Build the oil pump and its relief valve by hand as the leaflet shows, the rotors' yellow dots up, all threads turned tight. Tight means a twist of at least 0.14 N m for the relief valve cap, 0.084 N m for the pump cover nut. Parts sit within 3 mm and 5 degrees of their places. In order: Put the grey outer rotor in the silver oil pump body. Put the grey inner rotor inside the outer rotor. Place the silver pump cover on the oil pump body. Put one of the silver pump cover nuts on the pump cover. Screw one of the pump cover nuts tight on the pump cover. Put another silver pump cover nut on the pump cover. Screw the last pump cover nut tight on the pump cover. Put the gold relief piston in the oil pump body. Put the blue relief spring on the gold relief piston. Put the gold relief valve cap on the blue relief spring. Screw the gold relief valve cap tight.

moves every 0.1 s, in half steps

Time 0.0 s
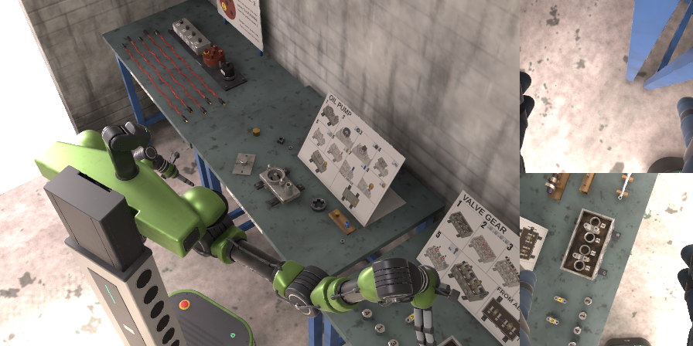C548 R580808408540588474446500416126t500425646i512574647m488574647e507827442 L372971674516587547580517443126t500575645i512426647m488426647e344933573

R496498499 L498500499t500499500i500501500m500501500
L492500491t500491500i500509500m500509500
L481500475t500488500i500512500m500512500
L469500459t500489500i500511500m500511500
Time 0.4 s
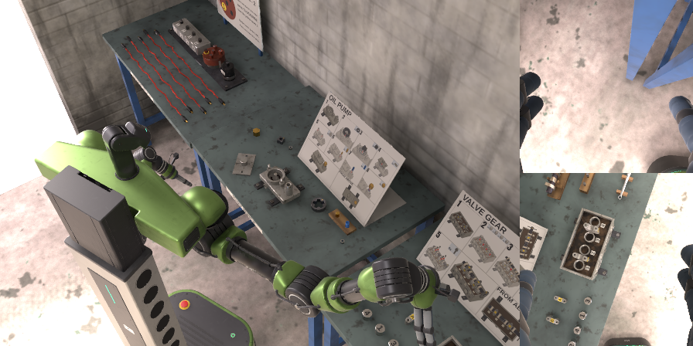C548 R580808408540588474446500416126t500425646i512574647m488574647e507827441 L370971672515587547580517443112t500566646i512436647m488436647e344933572

L460500444t500489500i500511500m500511500
L459500438t500489500i500511500m500511500
L458500440t500489500i500511500m500511500
R497498500 L467500455t500489500i500511500m500511500
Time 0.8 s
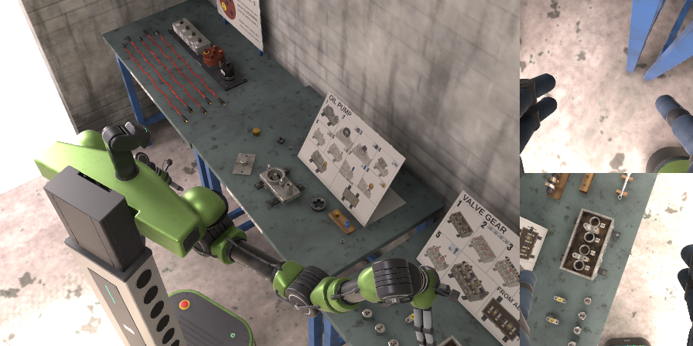C548 R580808408540588474446500416126t500425646i512574647m488574647e507827442 L364971663516587548580517443088t500553646i512448647m488448647e344933563

Lt500489500i500511500m500511500
L490500487t500489500i500511500m500511500
Lt500489500i500511500m500511500
Lt500489500i500512500m500512500
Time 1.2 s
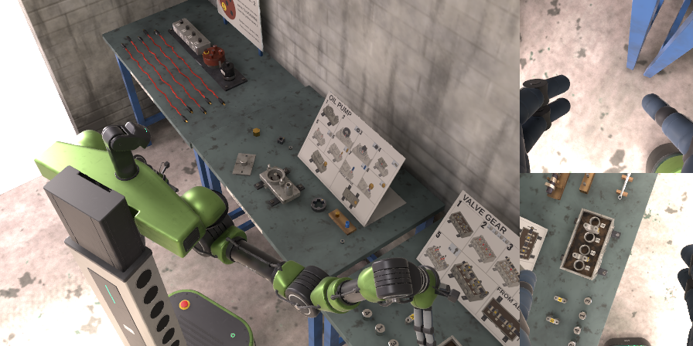C548 R580808408540588474446500416126t500425646i512574647m488574647e507827442 L362971661516587547580517443062t500540646i512461647m488461647e344933560

Lt500488500i500512500m500512500
Lt500498500i500501500m500501500
Lt500491498i500506499m500506499
Lt500495500i500505500m500505500
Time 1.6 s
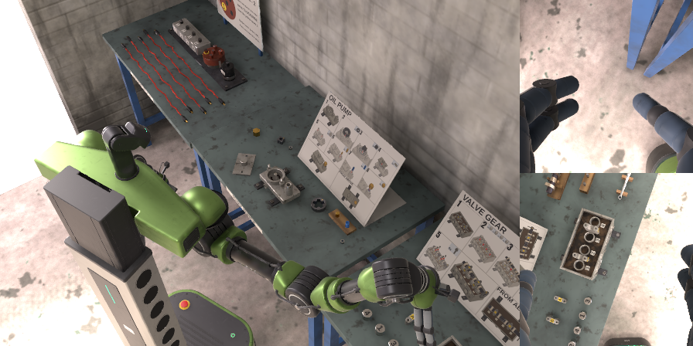C548 R580808408540588474446500416126t500425646i512574647m488574647e507827442 L362971661515587547580517443045t500531645i512468647m488468647e344933560

L497500500t500491498i500508499m500508499
Lt500484496i500513497m500513497
Lt500496499i500503499m500503499
Lt500504502i500498501m500498501
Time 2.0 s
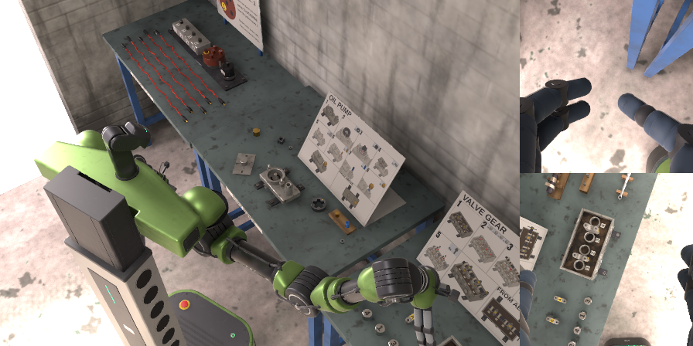C548 R580808408540588474446500416126t500425646i512574647m488574647e507827442 L362971661516587547580517443025t500520643i512478645m488478645e344933560

Lt500509503
hold
hold
Lt500501500
R497494500 L499496502
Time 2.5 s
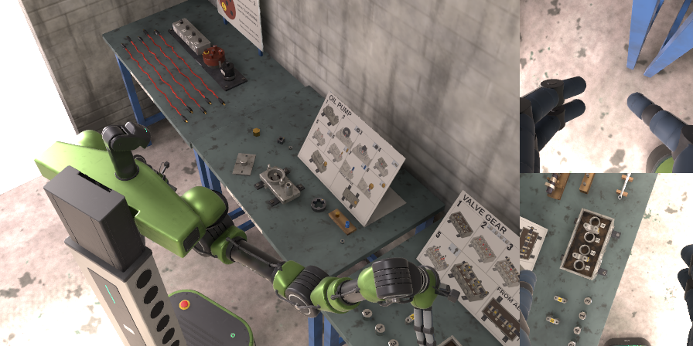C548 R580808408540588474446500416126t500425646i512574647m488574647e507827442 L362971661515587547580517443037t500528646i512473647m488473647e344933560

R497488500e500490500 L499490502e500490500
R497478500e500482500 L499480502e500480500
R497470500e500472500 L498472499e501470498
R497462500e500464500 L498464499e501462498
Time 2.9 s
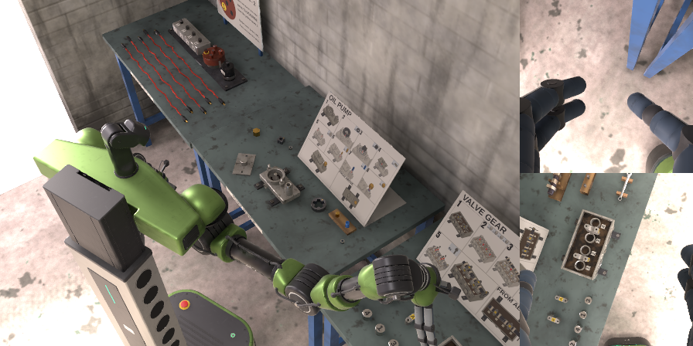C548 R580805408540588474446500416126t500425646i512574647m488574647e507825442 L362968661516587547580517443037t500528646i512473647m488473647e344931560

R497454500e500456500 L498456499e501454498
R497444500e500448500 L497446500e500448500
R496436499e500438500 L497440500e500444500
R496430499e499430502 L497432500e499442502
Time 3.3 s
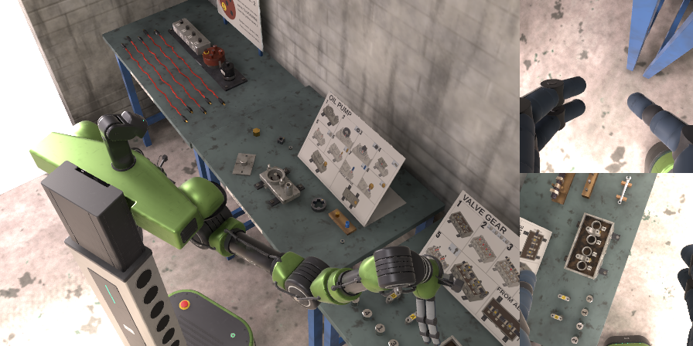C548 R580797408540588474446500416126t500425646i512574647m488574647e507817442 L362960661515587547580517443037t500528646i512473647m488473647e344923560

R496430499e499432502 L500432500e500442500
R497434500e500434500 L500434500e500442500
R497438500e500440500 L500440500e500442500
R497440500e500442500 L497442500e500442500
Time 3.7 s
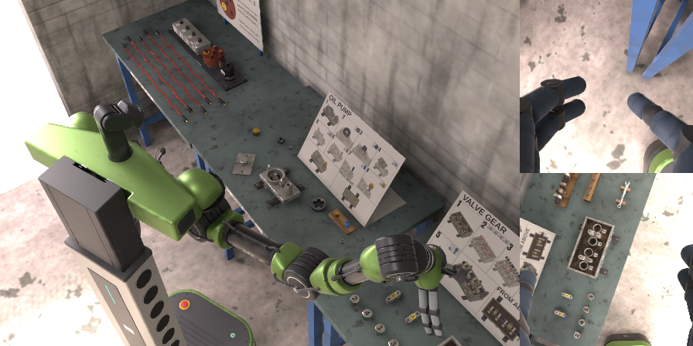C548 R580787408540588474446500416126t500425646i512574647m488574647e507807442 L362949661515587548580517443037t500528646i512473647m488473647e344914560

R497440500e500444500 L497444500e500442500
R497440500e500442500 L497442500e500442500
R496438499e500440500 L498442499e500442500
R496440499e500442500 L498442499e500442500
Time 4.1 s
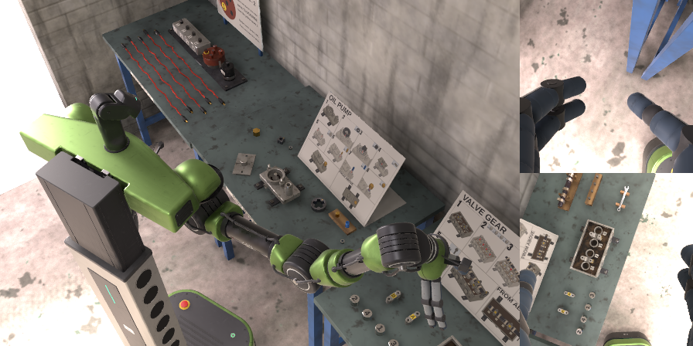C548 R580779408540588474446500416126t500425646i512574647m488574647e507797442 L362941661515587547580517443037t500528646i512473647m488473647e344905560

R496438499e500442500 L498442499e500442500
R497440500e500444500 L497442500e500442500
R497442500e500444500 L497444500e500442500
R497440500e500442500 L497442500e500442500
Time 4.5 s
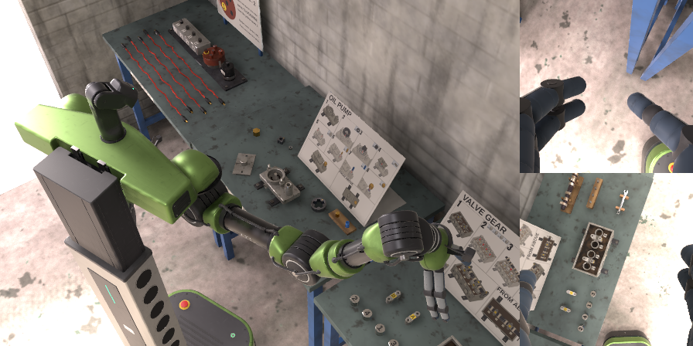C548 R580768408540588474446500416126t500425646i512574647m488574647e507788442 L362931661516587547580517443037t500528646i512473647m488473647e344896560

R497440500e500444500 L497442500e500442500
R496440502e500444500 L500442500e500442500
R494442501e500444500 L500444500e500442500
R496442499e500446500 L500444500e501442498
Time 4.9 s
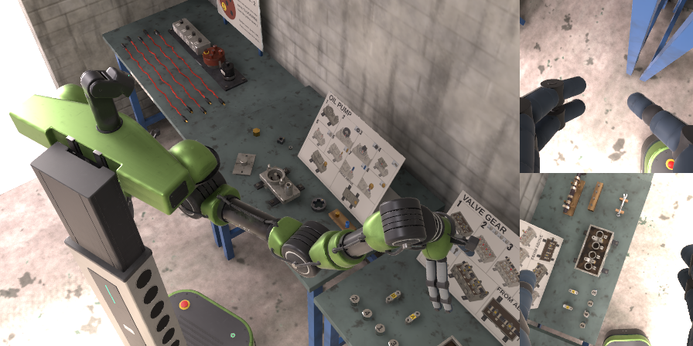C548 R580759408540588474446500416126t500425646i512574647m488574647e507779442 L362922661515587547580517443037t500528646i512473647m488473647e344887560

R496440499e500442500 L497442500e500442500
R497440500e500442500 L497442500e500442500
R497440500e500442500 L497442500e500442500
R497438500e500440500 L497440500e500442500
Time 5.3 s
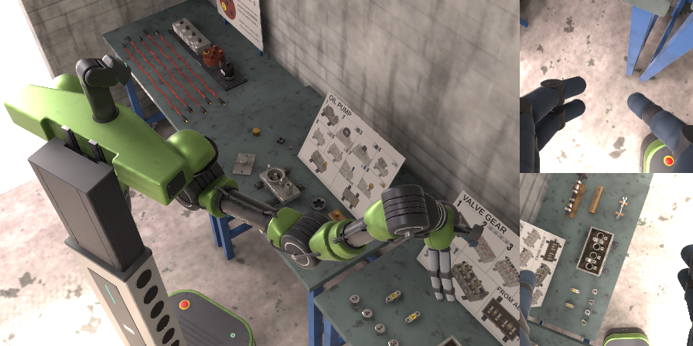C548 R580750408540588474446500416126t500425646i512574647m488574647e507770442 L362913661515587547580517443037t500528646i512473647m488473647e344878560

R497440500e500442500 L497442500e501442498
R496438499e500440500 L497440500e501442498
R496442499e500444500 L498444499e501442498
R496440499e500442500 L498442499e501442498
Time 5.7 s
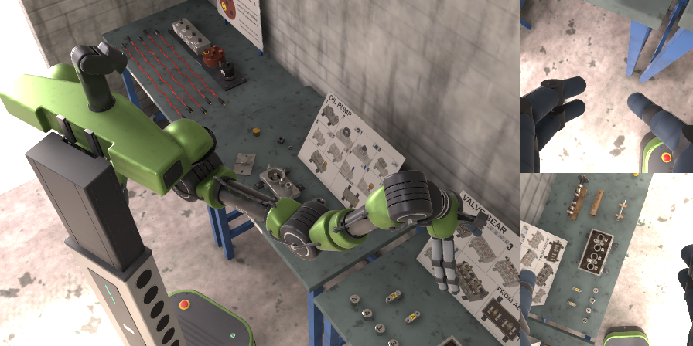C548 R580741408540588474446500416126t500425646i512574647m488574647e507761442 L362904661515587547580517443037t500528646i512473647m488473647e344869560

R496440499e500442500 L498442499e501442498
R496438502e500442500 L497442500e500442500
R496440502e500442500 L497442500e500442500
R496442502e500444500 L497444500e500442500
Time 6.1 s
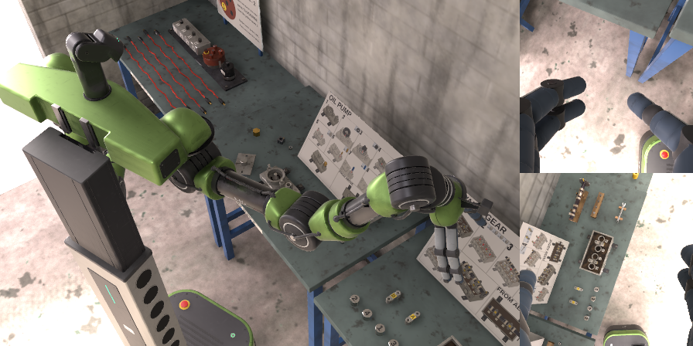C548 R580732408540588474446500416126t500425646i512574647m488574647e507752442 L362895661515587547580517443037t500528646i512473647m488473647e344860560

R497442500e500444500 L497442500e500442500
R496440499e500442500 L497442500e500442500
R496440499e500442500 L497444500e501442498
R496440499e500442500 L497444500e501442498
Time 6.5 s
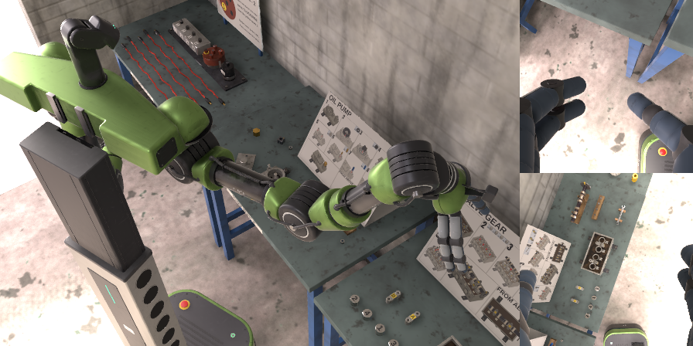C548 R580723408540588474446500416126t500425646i512574647m488574647e507743442 L362886661515587547580517443037t500528646i512473647m488473647e344851560

R496440499e500442500 L497444500e501442498
R496440499e500442500 L498442499e501442498
R497442500e500444500 L498444499e500442497
R496448502e501450498 L498448499e500442497
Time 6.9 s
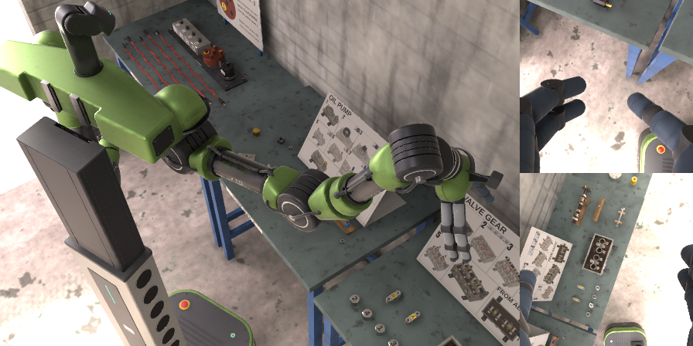C548 R580714408540588474446500416126t500425646i512574647m488574647e507734442 L362877661515587547580517443037t500528646i512473647m488473647e344842560

R496456502e501460498 L497456500e500444497
R494464501e501468498 L497466500e500456497
R496474499 L497476500e501468498
R496482499 L497484500
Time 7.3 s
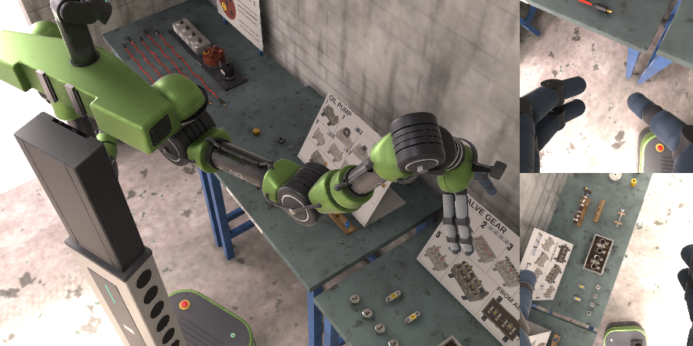C548 R580709408540588474446500416126t500425646i512574647m488574647e507729442 L362872661516587547580517443037t500528646i512473647m488473647e344834560

hold
hold
hold
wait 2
B500500499
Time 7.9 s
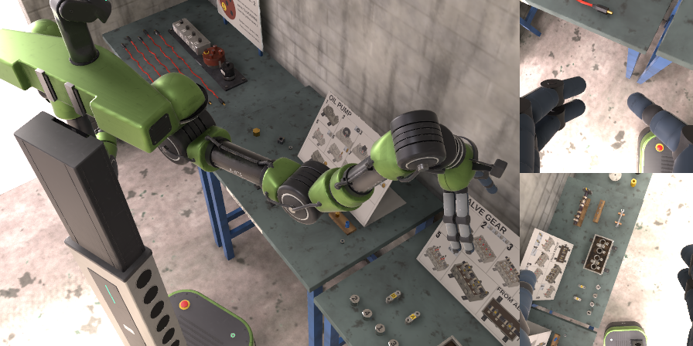C548 R580709408540588474446500416126t500425646i512574647m488574647e507728442 L362871661515587547580517443037t500528646i512473647m488473647e344834560

B503501492
B507502481
L499500502 B511503468
B515504456
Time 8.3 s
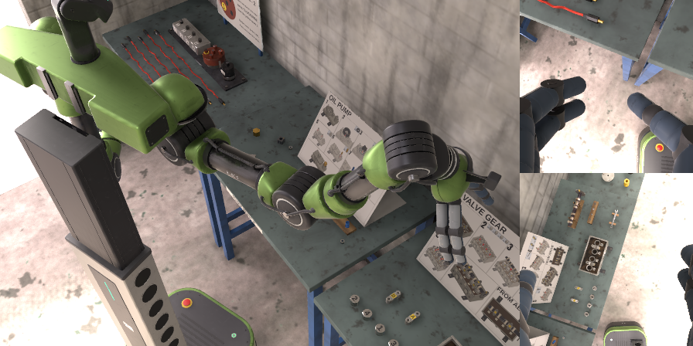C548 R574709400539588472441500419126t500425646i512574647m488574647e504728437 L370871664518587547577517439037t500528646i512473647m488473647e347834564

B519505445
B522505436
B524505429
B525506425
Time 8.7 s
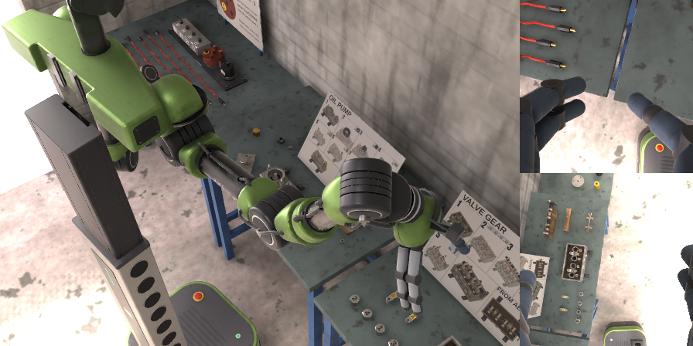C548 R554708375533588465428500431126t500425646i512574647m488574647e491728424 L401871671526587542564517425037t500528646i512473647m488473647e360834577

B526506423
B526506424
B525505426
B523505431
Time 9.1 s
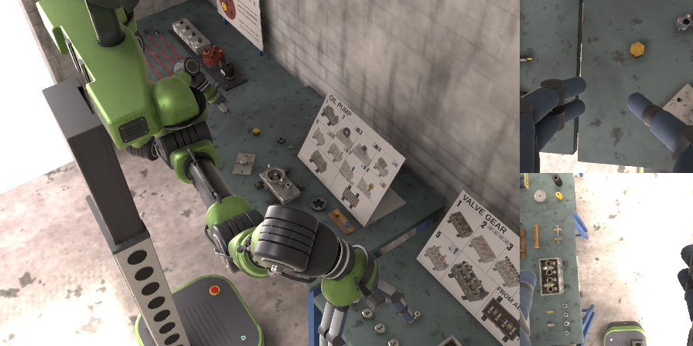C548 R522709350524588459414500449126t500425646i512574647m488574647e472728412 L440871673535587535546517413037t500528646i512473647m488473647e379834590

B521505438
B518505448
B514504458
B509502470
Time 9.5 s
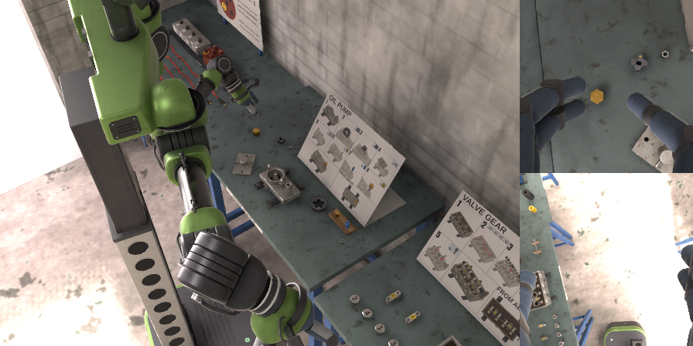C548 R497709336518588456407500464126t500425646i512574647m488574647e457728406 L468872668540587529531517407037t500528646i512473647m488473647e394834597

B505501483
hold
hold
hold
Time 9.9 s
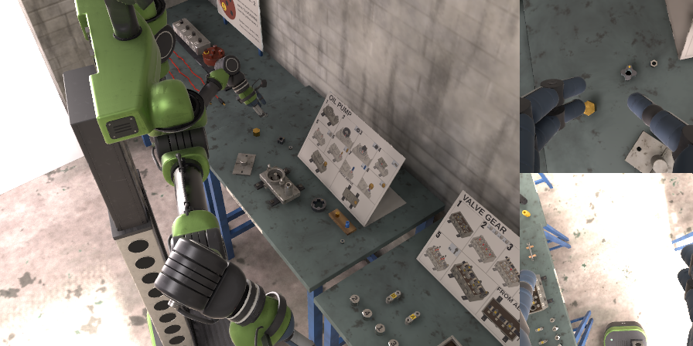C548 R491709334516588455406500466126t500425646i512574647m488574647e454728404 L473871666541587528529517406037t500528646i512473647m488473647e397834597

hold
hold
hold
hold
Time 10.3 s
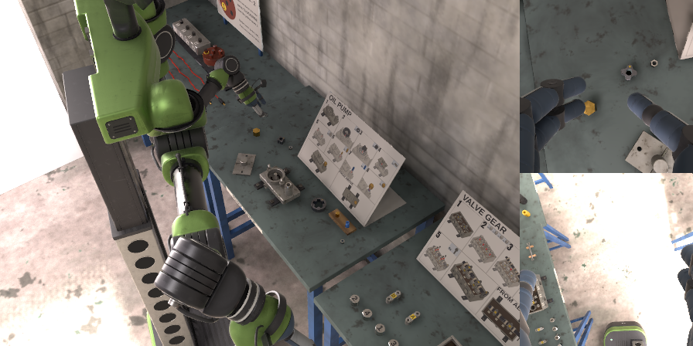C548 R491709334516588455406500466126t500425646i512574647m488574647e454728404 L472871666541587528529517406037t500528646i512473647m488473647e397834597

hold
hold
E507500
E529500
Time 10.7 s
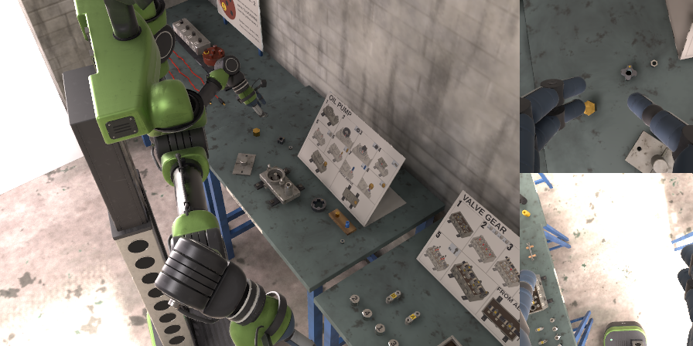C548 R492709334516588455406500466126t500425646i512574647m488574647e454728404 L472871666541587528529517406037t500528646i512473647m488473647e397834597

E562500
E593500
E612500
E611500
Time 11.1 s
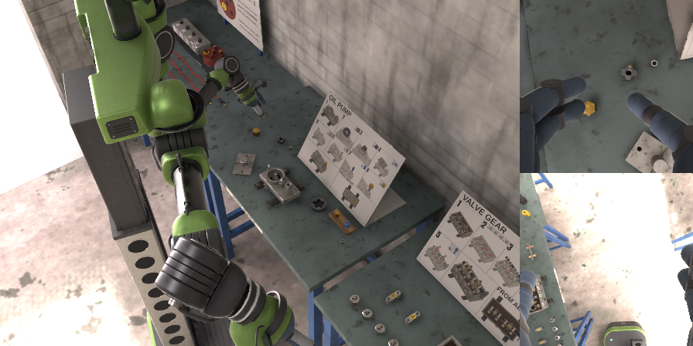C548 R492709334516588455406500466126t500425646i512574647m488574647e454728404 L473871666541587528529517406037t500528646i512473647m488473647e397834597

E590500
E556500
hold
hold
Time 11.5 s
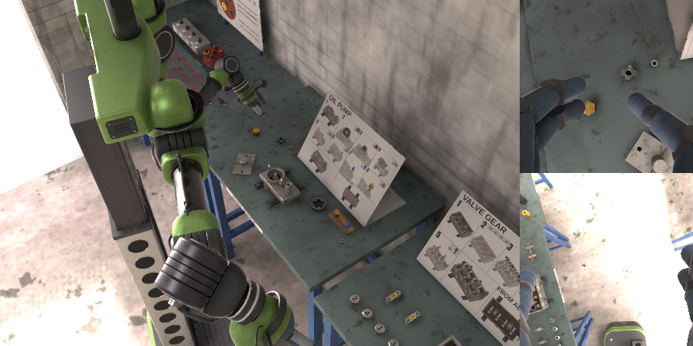C548 R492709334516588455406500466126t500425646i512574647m488574647e454728404 L473871666541587528529517406037t500528646i512473647m488473647e397834597

hold
hold
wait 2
R510518507485496496500t500505500i500495500m500495500
R525540514470492493500t500512500i500488500m500488500
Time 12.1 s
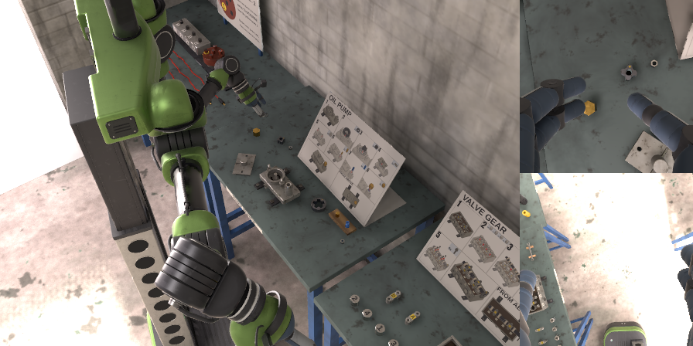C548 R492709334517587454406500466126t500426646i512573647m488573647e454729404 L473871666541587528529517406037t500528646i512473647m488473647e397833597

R542572521453488489500
R554592531442484487500t500511499i500489499m500489499
R562610544436482489500t500511500i500489500m500489500
R567622558434480491500t500511500i500489500m500489500
